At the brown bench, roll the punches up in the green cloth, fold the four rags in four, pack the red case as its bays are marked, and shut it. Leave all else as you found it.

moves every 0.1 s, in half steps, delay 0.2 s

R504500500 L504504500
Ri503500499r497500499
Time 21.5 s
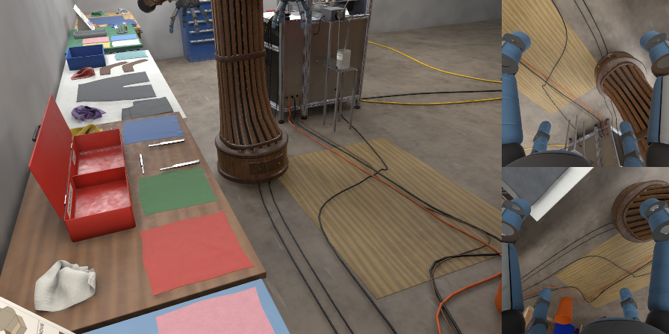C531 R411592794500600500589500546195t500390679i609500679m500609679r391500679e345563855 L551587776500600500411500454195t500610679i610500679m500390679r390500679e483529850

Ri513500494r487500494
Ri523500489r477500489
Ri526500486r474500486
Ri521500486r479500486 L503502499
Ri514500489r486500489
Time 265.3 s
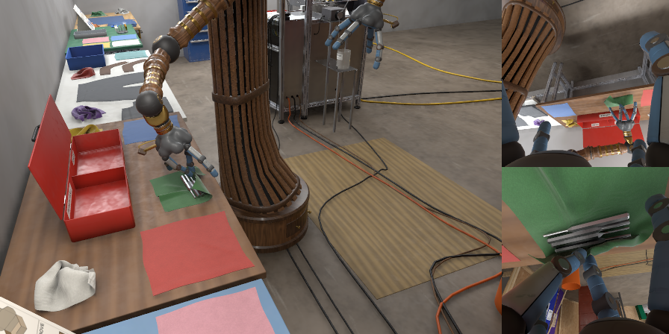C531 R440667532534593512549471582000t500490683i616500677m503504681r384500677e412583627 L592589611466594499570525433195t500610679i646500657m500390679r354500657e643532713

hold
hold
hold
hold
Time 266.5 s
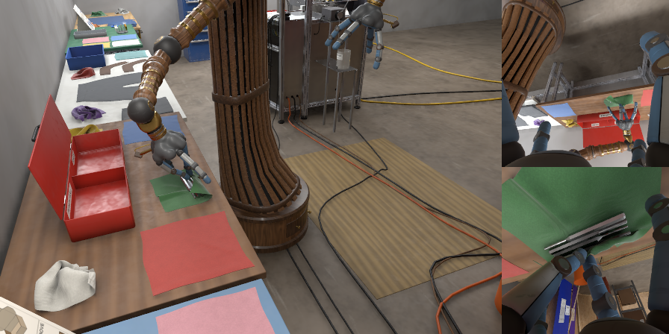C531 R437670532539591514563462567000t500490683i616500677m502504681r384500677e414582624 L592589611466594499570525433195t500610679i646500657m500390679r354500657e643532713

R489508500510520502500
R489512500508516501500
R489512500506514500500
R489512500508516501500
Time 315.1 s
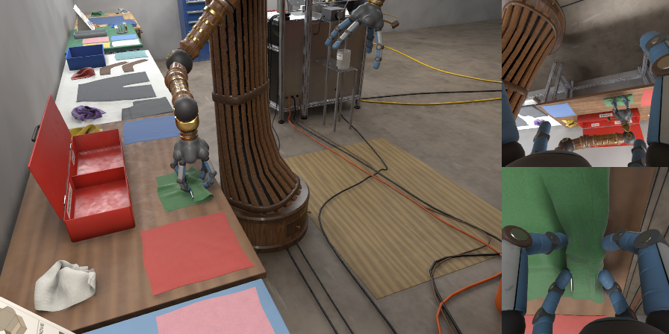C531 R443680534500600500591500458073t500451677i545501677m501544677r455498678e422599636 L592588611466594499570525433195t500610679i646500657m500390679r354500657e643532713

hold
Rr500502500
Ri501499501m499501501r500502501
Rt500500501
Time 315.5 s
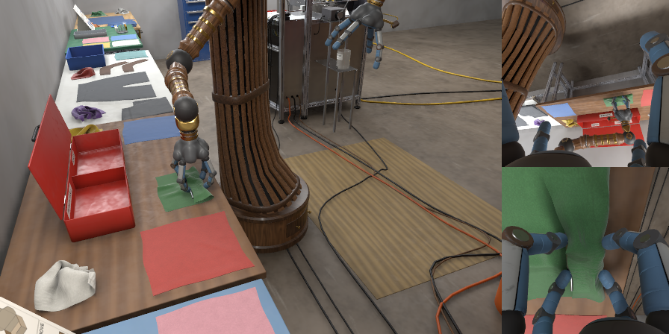C531 R443680534500600500591500458074t500451678i546501678m501545678r454498678e422598636 L592588611466594499570525433195t500610679i646500657m500390679r354500657e643532713

Rm499501500r500501500
R501502503t500499500i502499500m500502500r498501500
R503504503m500503500r497501500
Ri503499500m500504500
R502504505t500502500i497500500m500497500r503501500
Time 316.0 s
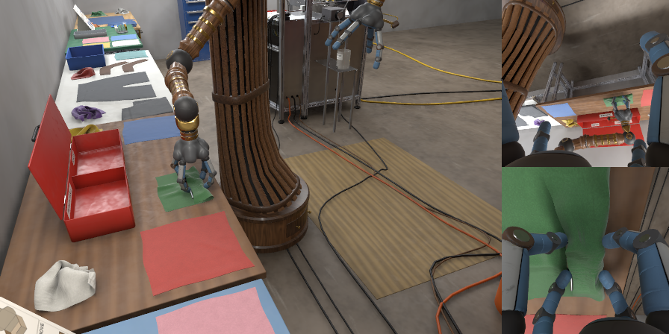C531 R443680534500600500591500458076t500451679i547501679m500546678r454499678e422598636 L593588611466594499570525433195t500610679i646500657m500390679r354500657e643532713

Rt500505499i491500498m500491498r508501498
hold
R503504503r507501498
R503504503
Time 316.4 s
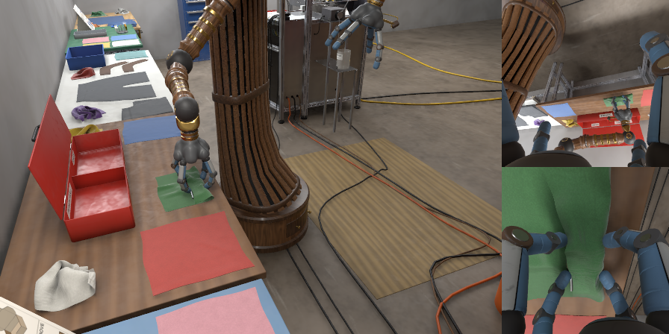C531 R443681534499600500591501458075t500451678i547501679m500546678r453499678e422599636 L593588611466594499570525433195t500610679i646500657m500390679r354500657e643532713

R505504504
hold
hold
R504504506
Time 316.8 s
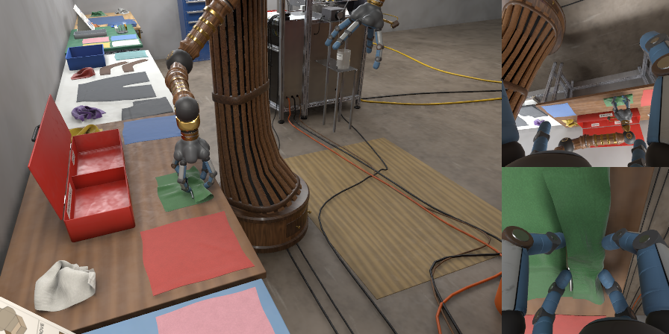C531 R443681534499600500591501458073t500451678i545501678m501544678r454498678e422599636 L592588611466594499570525433195t500610679i646500657m500390679r354500657e643532713

hold
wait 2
R505504504
hold
hold
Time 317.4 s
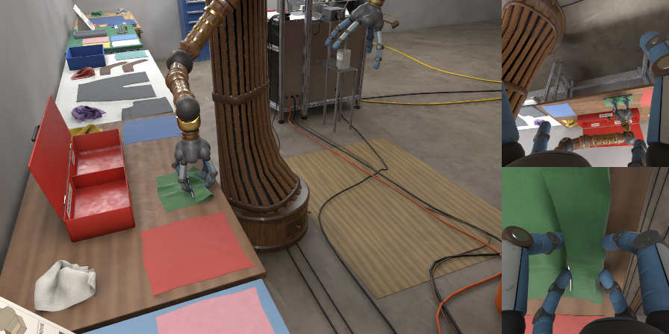C531 R444681535499600500591501458073t500451678i545502678m501543678r454498678e422599636 L593588611466594499570525433195t500610679i646500657m500390679r354500657e643532713

R504504506
hold
hold
hold
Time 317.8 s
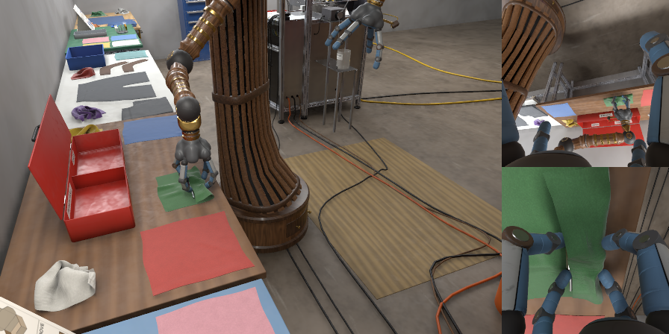C531 R444681535499600500591501458073t500451678i545502678m501543678r454498678e422599636 L592588611466594499570525433195t500610679i646500657m500390679r354500657e643532713

hold
R501500503r506502499
R499498502t500502500i499498500m499500500r502502500
R499498502t500499501i504498501m499505501r497502501
Rt500498501i507498501m499508501r494502501
R500498504t500498501m499507501
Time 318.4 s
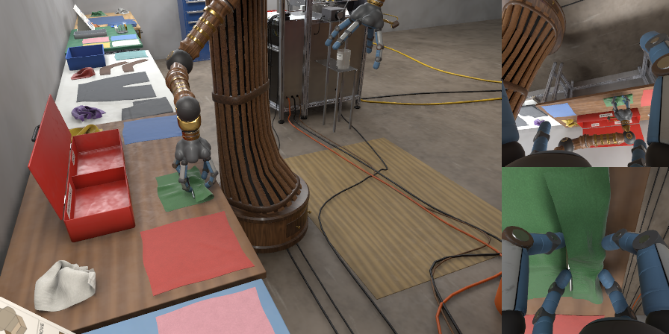C531 R444680535500600500591501458073t500451678i545502678m501544678r454498678e422599636 L593588611466594499570525433195t500610679i646500657m500390679r354500657e643532713

Rt500498500i504499500r495502500
Rt500498500i502500500r496501500
Rt500497500i502500500m500502500r496501500
Rt500496500i503500500m500503500r498500500
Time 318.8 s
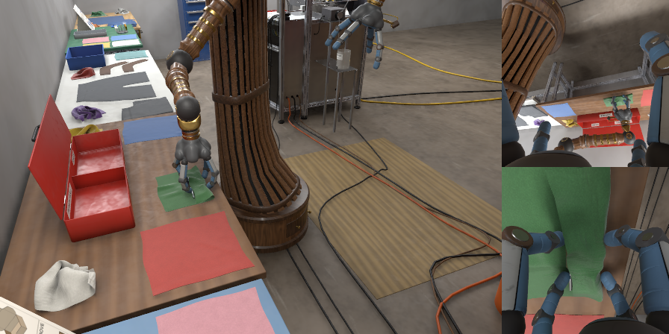C531 R444680535500600500591500458083t500448679i551500679m500551679r448500679e422599637 L593588611466594499570525433195t500610679i646500657m500390679r354500657e643532713

hold
hold
Rt500498500i503500500m500503500r498500500
R499496502m500503500r497500500
hold
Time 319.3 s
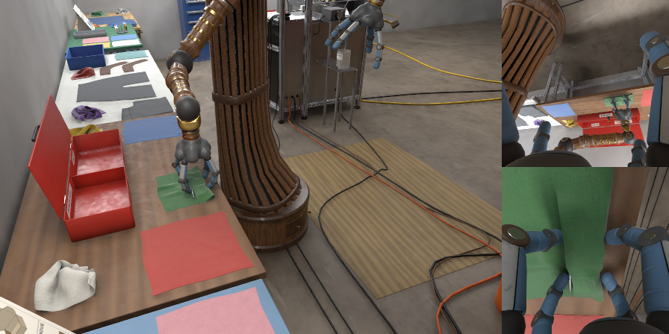C531 R444680535500600500591500458090t500444679i554500679m500554679r446500679e422599637 L593588611466594499570525433195t500610679i646500657m500390679r354500657e643532713

hold
Rt500498500i503500500m500503500r498500500
Rt500497500m500503500r497500500
hold
R499496504
Rt500498500i502500500m500502500r498500500
R497488503t500499500
R497478503t500498500i503500500m500503500r498500500
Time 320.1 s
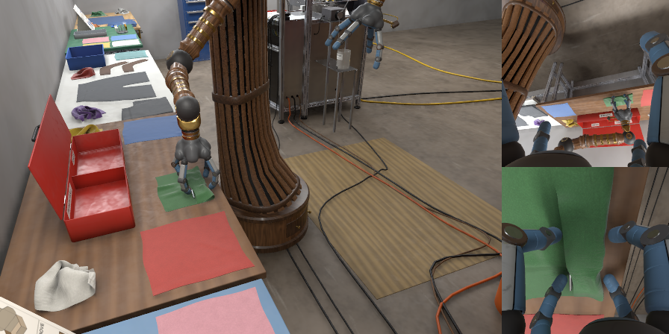C531 R444680535500600500591500458099t500440679i559500679m500559679r440500679e422599637 L593588611466594499570525433195t500610679i646500657m500390679r354500657e643532713

R497474503r498500500
R496476505t500498500i503500500m500502500r498500500
R496476505t500498500m500502500r498500500
R490476505501500498500e498496495
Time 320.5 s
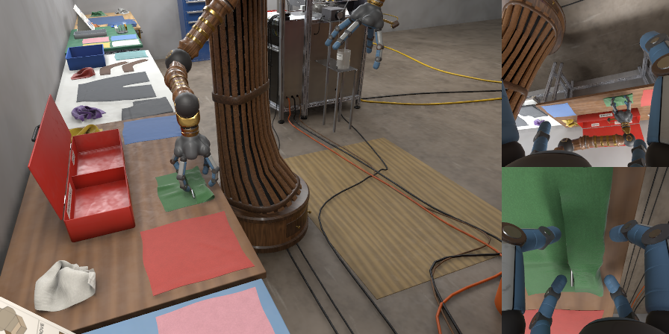C531 R444677535500600500591500458104t500438679i561500679m500562679r439500679e421598637 L592588611466594499570525433195t500610679i646500657m500390679r354500657e643532713

R464482510504500491500e491494501
R436488517506500483500e483488506
R422490520507500481500
R419492521508500479500
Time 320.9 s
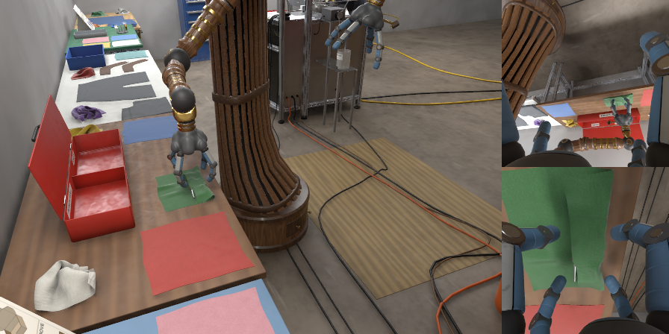C531 R441673536503600501591498458107t500437679i563500679m500563679r437500679e419597638 L593589611466594499570525433195t500610679i646500657m500390679r354500657e643532713

R422494520508500479500
R429492518507500481500
R457494512504500489500
R485496505
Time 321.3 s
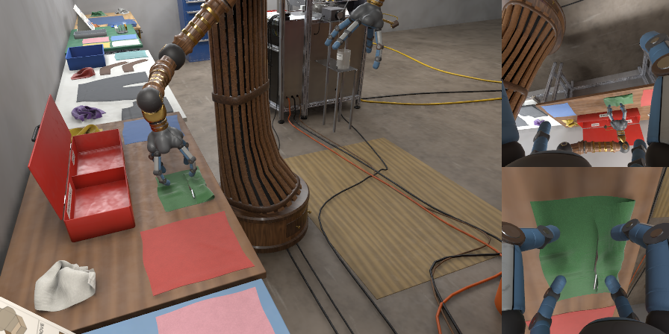C531 R424671540518598507590487458107t500437679i563500679m500563679r437500679e414593640 L592588611466594499570525433195t500610679i646500657m500390679r354500657e643532713

hold
hold
R500524511
R501546515
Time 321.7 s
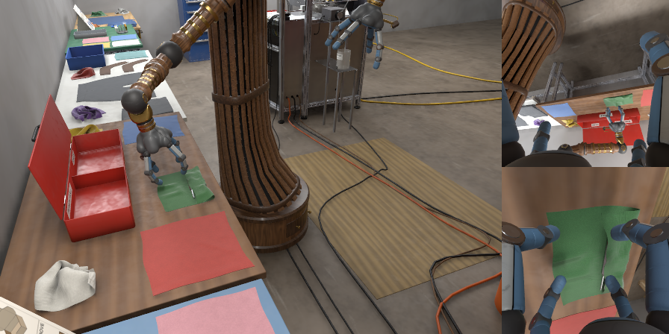C531 R419671541523597509589483458107t500437679i563500679m500563679r437500679e412591639 L593588611466594499570525433195t500610679i646500657m500390679r354500657e643533713

R500538511
R500516506
R500508504
R501506503t500503500i497500500m500497500r502500500
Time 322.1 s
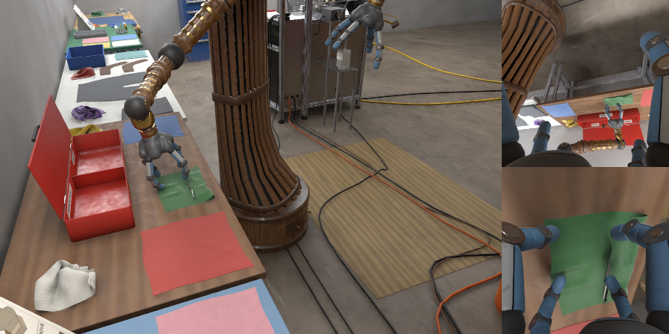C531 R419677543523597509589483458107t500437679i563500679m500563679r437500679e414593640 L592588611466594499570525433195t500610679i646500657m500390679r354500657e643533713

R498504499t500504499i495500499m500495499r505500499
R499502497t500510498i486500497m500486497r514500497
R499502497499500502500t500517496i476500494m500476494r525499494
R499502497t500521495i471500492m500471492r529499492
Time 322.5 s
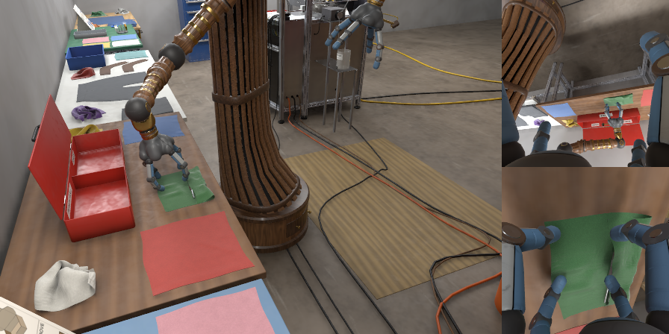C531 R419679543522597509589483458103t500439679i561500679m500561679r439501679e414593639 L593588611466594499570525433195t500610679i646500657m500390679r354500657e643532713

R496500499t500516496i479500494m500479494r521500494
R496498499t500492504i513500506m500513506r486500506
R497498497497500501500i520500508m500520508
R499498497t500491504i516500506m500516506r484500506
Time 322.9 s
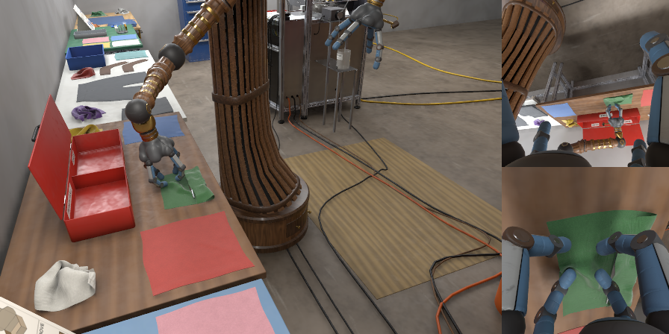C531 R418680541521597509589484458052t500461674i532500671m500533671r468500671e415593638 L592589611466594499570525433195t500610679i646500657m500390679r354500657e643533713

R499500497499500502500
R497502497t500501501i498500500m500498500r502500500
R497502497t500502500i494500499m500494499r504500499
R497502497497500501500t500508498i485500496m500485496r513500497
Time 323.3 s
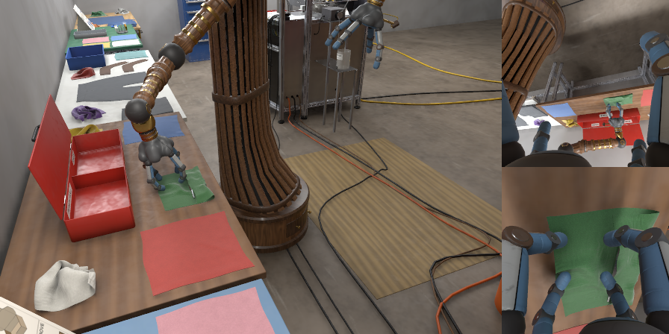C531 R418680540520598508589485458080t500451678i550500679m500550679r451500679e415592637 L593588611466594499570525433195t500610679i646500657m500390679r354500657e643532713

R497502497t500516495i475500491m500476491r523500492
R499502497t500519493i473500489m500473489r527500489
R499500497500500500500t500515495i480500492m500480492r521500492
R499498497499500502500t500506499i493500499m500493499r508500499
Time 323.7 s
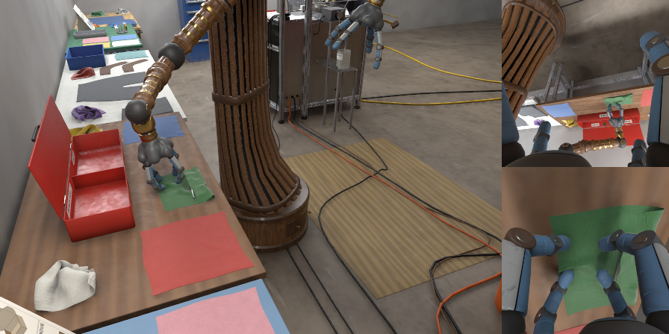C531 R417680539519598507589485458056t500460676i536500675m500536675r463500675e415592637 L592589611466594499570525433195t500610679i646500657m500390679r354500657e643533713

R496498499t500487507i517500510m500517510r483500510
R496498499t500488507
R497498497499500502500t500493505
R497500497t500498502
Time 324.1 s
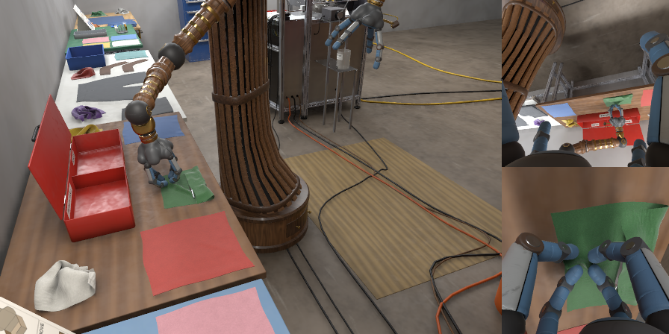C531 R417681538519598507590486458033t500470674i522500672m500523672r478500672e415592636 L593588611466594499570525433195t500610679i646500657m500390679r354500657e643532713

Rt500498502m500502501
hold
Rt500497501r498499501
Rt500496501
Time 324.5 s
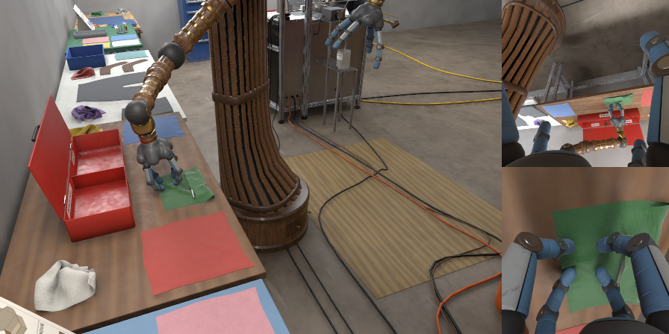C531 R416680537518598507590487458052t500465678i536500678m500537678r464500678e415591634 L593588611466594499570525433195t500610679i646500657m500390679r354500657e643532713

Rt500495502
R499500502
Rt500498501i499500500m500498500r500500501
Rt500502499i496500499m500495498r504500499
R497500501497500501500t500507497i490500496m500489496r510500496
R498500499t500512495i483500493m500483493r517500493
Rt500514494i480500491m500480491r520500491
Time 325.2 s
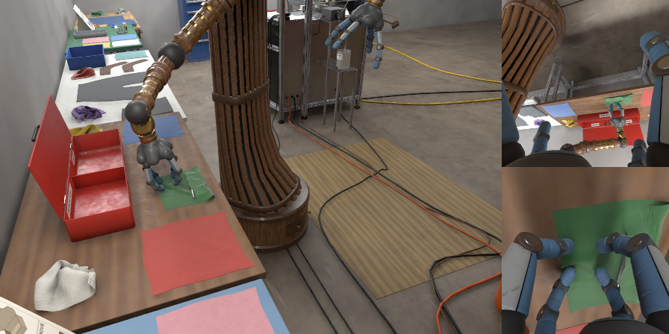C531 R416680537517598507590487458050t500465678i534500678m500534678r466500678e415591634 L593588611466594499570525433195t500610679i646500657m500390679r354500657e643533713

R498498499499500502500t500512494i482500491m500482491r518500491
Rt500493505i511500507m500511507r489500507
R500498500499500502500t500490506i513500508m500512508r488500508
R500498500t500490506i514500508m500514508r486500508
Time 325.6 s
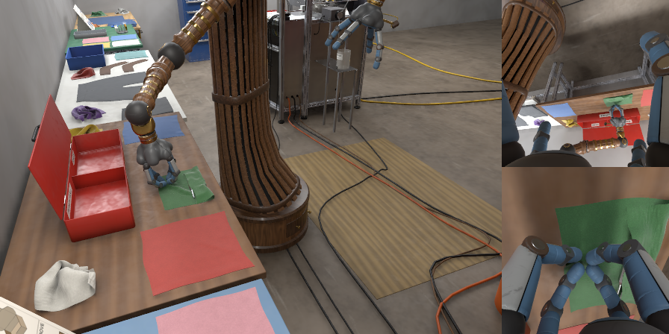C531 R416681536516599506590488458013t500480671i513500668m500513669r487500669e415591634 L593588611466594499570525433195t500610679i646500657m500390679r354500657e643532713

R498498499499500502500t500497502i503500502m500503502r497500502
Rt500503499i495500498m500495498r505500498
R498500499t500509496i486500493m500485493r515500493
R498500499499500502500t500514493i479500489m500479489r521500489e509504493
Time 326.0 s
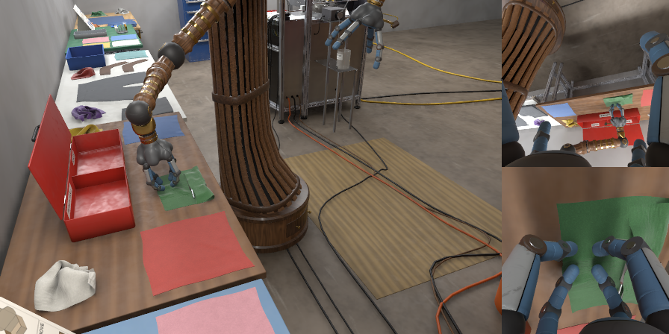C531 R416681536515599506590489458038t500470678i528500678m500528678r472500678e415591634 L593588611466594499570525433195t500610679i646500657m500390679r354500657e643532713

R500498500t500514493i480500489m500480489r520500489
R500498500499500502500t500507497i490500496m500490495r510500495
Rt500491508i515501510m500515510r485501510
R497498501497500501500t500491506i511502507m500510507r490502507
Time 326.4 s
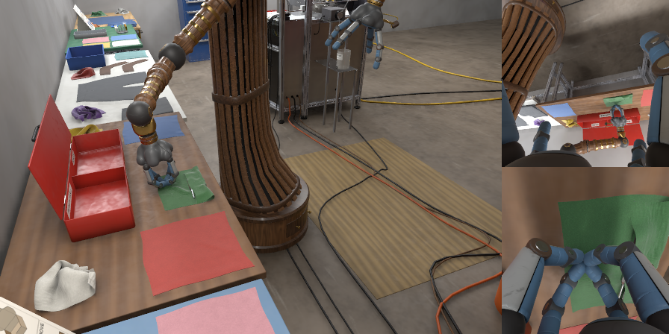C531 R416681535514599506590490458006t500485671i510498669m500510669r490498669e416591634 L592588611466594499570525433195t500610679i646500657m500390679r354500657e643533713

Rt500500501i499501500m500498500r501501500
Rt500497502i506500503m500506503r493500503
Rt500497502m500507503
Ri508500504
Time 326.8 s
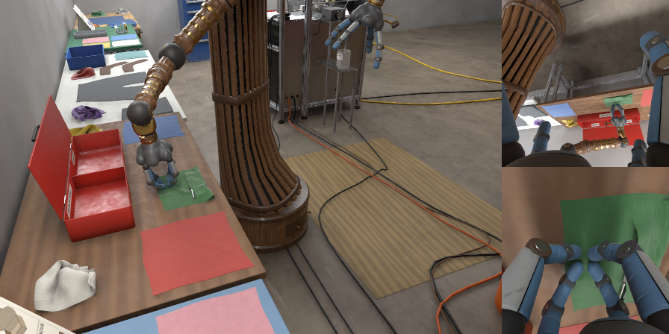C531 R415681534513599505590490458017t500479676i517500674m500516675r484500675e416591634 L593588611466594499570525433195t500610679i646500657m500390679r354500657e643533713

hold
Rt500497501
R499500502r499500500
R499504502499500502500
R497506501499500504500t500499501m500499500r500501500
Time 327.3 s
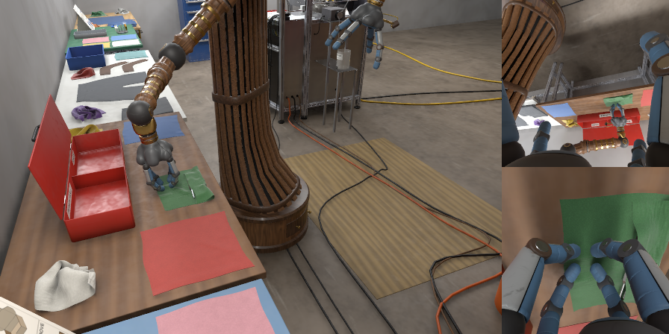C531 R415681534513599505590490458029t500476678i525500679m500525679r476500679e416591634 L593588611466594499570525433195t500610679i646500657m500390679r354500657e643532713

R498506499499500504500t500504499i491500496m500491496r508500497
R496506499t500510495i482500490m500482490r517500491
R496504499499500502500t500515491i474500484m500474484r525499485
R499502497t500513493i480500488r520500488
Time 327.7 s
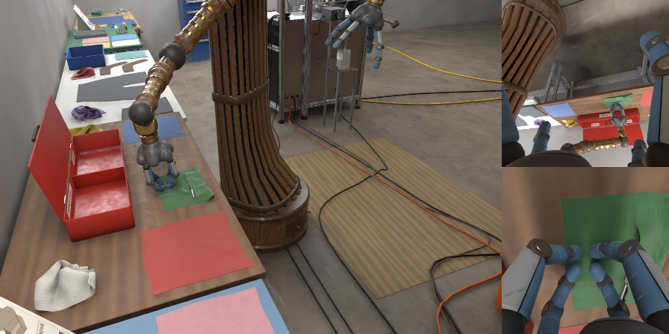C531 R415682534511599504590492458020t500480676i520500677m500520677r480500677e416591634 L593588611466594499570525433195t500610679i646500657m500390679r354500657e643532713

R498498499t500509495i487501493m500486492
R496496499497500501500r515499491
R496498499t500509495i489502493r516499491
R498500499499500502500i489502493m500487492
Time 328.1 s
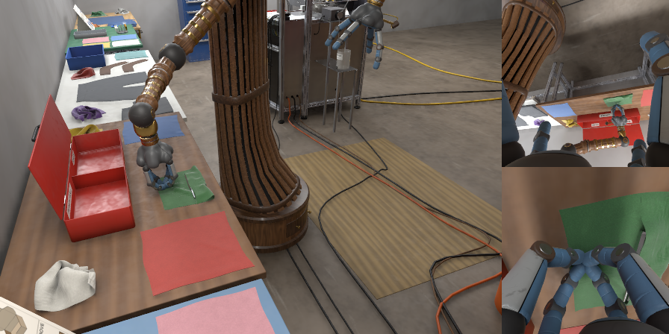C531 R414682533510599504590493458004t500486673i508498670m500510671r488501672e416591633 L593588611466594499570525433195t500610679i646500657m500390679r354500657e643533713

R496500499499500502500t500510495r516499490
R496500499499500502500t500510494i488502493m500486491r517499490
R496500499499500502500
R496500499499500504500t500510494i487502492m500485491
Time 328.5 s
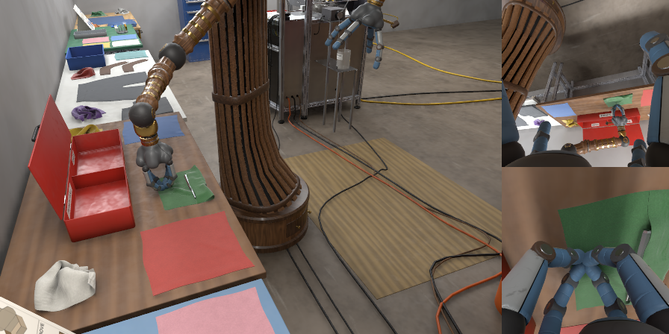C531 R414682532509600503591494458004t500486674i508498671m500510672r488502673e416591632 L593588611466594499570525433195t500610679i646500657m500390679r354500657e643532713

Rt500511494
R497500501
Rm500484490r518498489
R497502501i487502491
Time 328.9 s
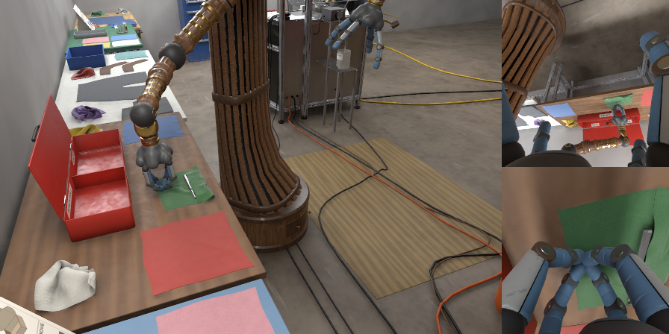C531 R413682531507600503591495458004t500486675i508498671m500510673r488502674e416591632 L593588611466594499570525433195t500610679i646500657m500390679r354500657e643532713

Rt500511493
Ri486502491
hold
R499498502
R501492503499500502500t500512493
R502486505r519498488
R504480506497500501500
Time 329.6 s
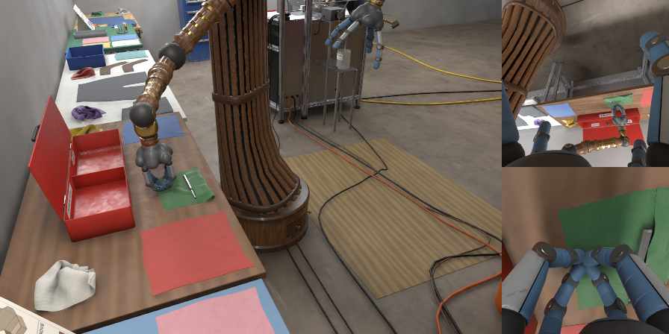C531 R413682531507600503591495458004t500486675i507498672m500510673r488502674e416591632 L593588611466594499570525433195t500610679i646500657m500390679r354500657e643533713

R504478506497500503500m500483489
R508474507499500504500
R511472506498500506500
R511472506498500506500
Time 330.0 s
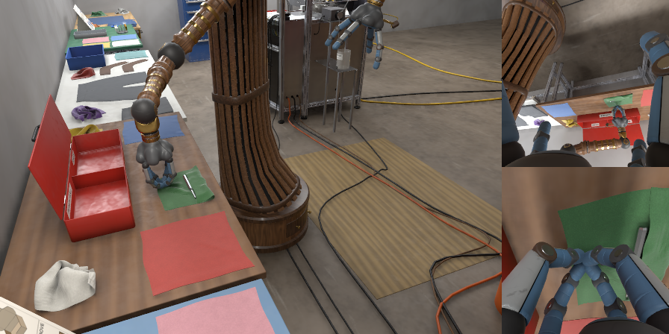C531 R414679532505600501591496458004t500486675i507498672m500510673r488502674e415591634 L592588611466594499570525433195t500610679i646500657m500390679r354500657e643532713

R508476507498500506500
R505486504
hold
hold
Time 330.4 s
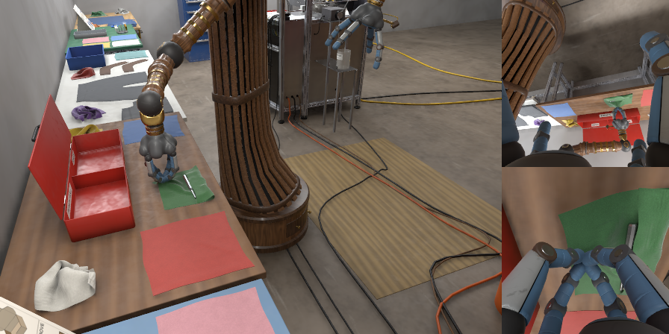C531 R416673532500600500591500458004t500486675i508498672m500510673r488502674e413590637 L593588611466594499570525433195t500610679i646500657m500390679r354500657e643532713

R499498504
R502492505499500502500
R515478510496500511500
R529464513493500519500
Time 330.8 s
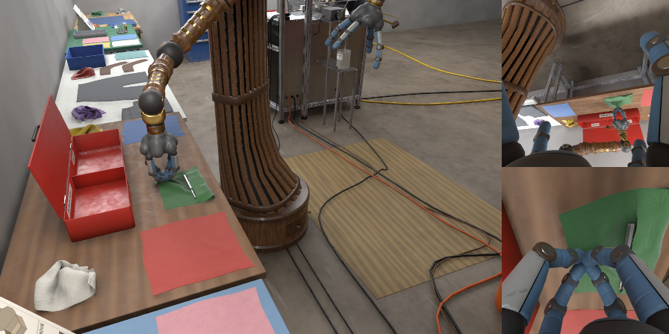C531 R416673532500600500591500458004t500486675i508498672m500510673r488502674e413590637 L592588611466594499570525433195t500610679i646500657m500390679r354500657e643532713

R535458515492500521500e501510513
R537462516492500522500i486502491
R542472518492500527500
R550478521491500529500
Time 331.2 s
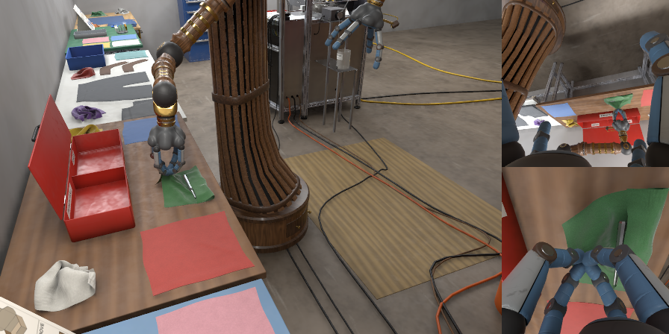C531 R421667534488599495590509458004t500486675i507498672m500510673r488502674e412592641 L593588611466594499570525433195t500610679i646500657m500390679r354500657e643533713

R552482521489500528500t500513492
R551486523489500530500
R549498523491500531500
R548508520491500531500
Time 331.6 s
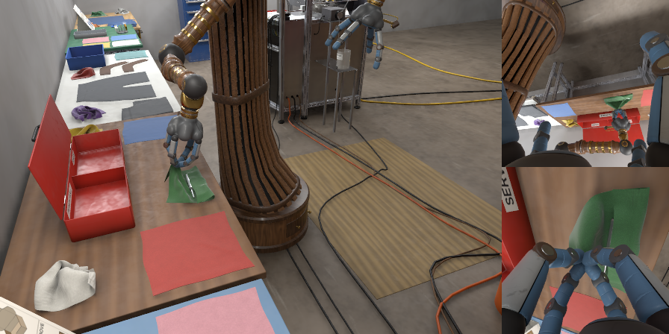C531 R431662538468594488587524457004t500486675i507498672m500510673r488502674e414594643 L593588611466594499570525433195t500610679i646500657m500390679r354500657e643533713

R548512520489500530500
R542510518490500526500
R524506511494500515500
hold
